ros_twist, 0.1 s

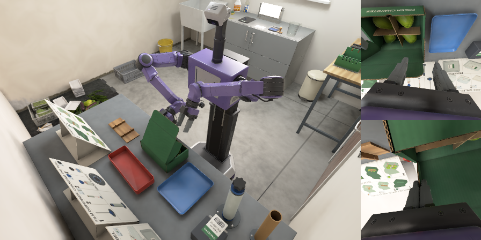R 495 -82 139, 96 -1 -27, 2 100 3, 6. L 455 130 265, 52 3 -85, 18 97 14, 58. Base. Camera 986 694 1066, -48 -53 -70, -73 68 -1

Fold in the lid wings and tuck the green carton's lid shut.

right_twist: {linear: {x: 0.000, y: 0.000, z: 0.000}, angular: {x: 0.00, y: 0.00, z: 0.00}}
right_gripper: {position: 0.000}
left_twist: {linear: {x: 0.020, y: -0.036, z: 0.163}, angular: {x: 0.38, y: 0.57, z: -0.98}}
left_gripper: {position: 0.058}
cmd_vel: {linear: {x: 0.000, y: 0.000}, angular: {z: 0.00}}
